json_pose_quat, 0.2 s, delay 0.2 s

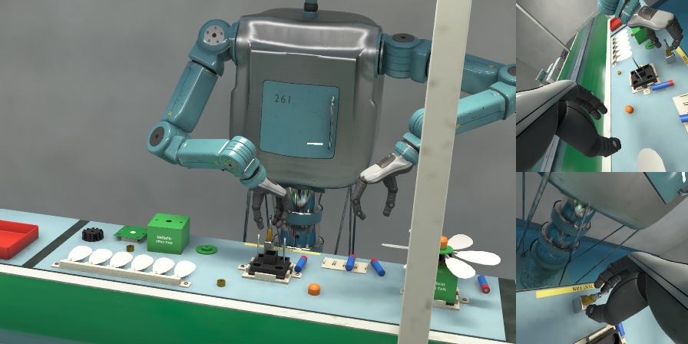R 264 -35 83, 0 0 -100, -68 74 0, 29, tips 15 25 124, 24 69 125, 6 69 125. L 407 232 202, 0 0 -100, -47 88 0, 46, tips 15 -16 124, 21 -77 126, 4 -77 125. Base. Camera 2046 339 810, -93 -21 -31, -24 97 5
{"right": {"position": [0.264, -0.035, 0.083], "rotation": [0.000, -0.364, 0.932, -0.001], "gripper": 0.029, "thumb": [0.015, 0.025, 0.124], "index": [0.024, 0.069, 0.125], "middle": [0.006, 0.069, 0.125]}, "left": {"position": [0.407, 0.232, 0.202], "rotation": [0.000, -0.244, 0.970, 0.000], "gripper": 0.046, "thumb": [0.015, -0.016, 0.124], "index": [0.021, -0.077, 0.126], "middle": [0.004, -0.077, 0.125]}, "base": [0.000, 0.000, 0.000]}

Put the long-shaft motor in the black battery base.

{"right": {"position": [0.264, -0.034, 0.052], "rotation": [0.001, -0.365, 0.931, -0.001], "gripper": 0.030, "thumb": [0.015, 0.024, 0.124], "middle": [0.006, 0.069, 0.126]}, "left": {"gripper": 0.047, "middle": [0.004, -0.076, 0.125]}}
